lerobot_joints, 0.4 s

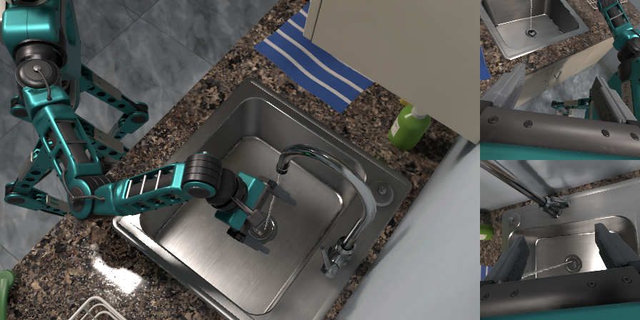R joints 79 70 -31 70 -119 91 31, 508 -617 1124, 64 -21 -74, -59 -75 -30, 94. L joints 92 36 -34 105 -60 88 3, 343 60 1240, 1 -82 -57, -99 -8 9, 94. Torso joints 120. Camera 344 -960 2107, 11 44 -89, 99 -13 5
{"right_j1.pos": 79.1, "right_j2.pos": 70.2, "right_j3.pos": -30.9, "right_j4.pos": 69.9, "right_j5.pos": -119.5, "right_j6.pos": 91.0, "right_j7.pos": 30.5, "right_grip.pos": 100, "left_j1.pos": 92.4, "left_j2.pos": 35.8, "left_j3.pos": -33.8, "left_j4.pos": 104.7, "left_j5.pos": -59.8, "left_j6.pos": 88.5, "left_j7.pos": 2.7, "left_grip.pos": 100, "t1.pos": 120.1}

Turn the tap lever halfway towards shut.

{"done": true}
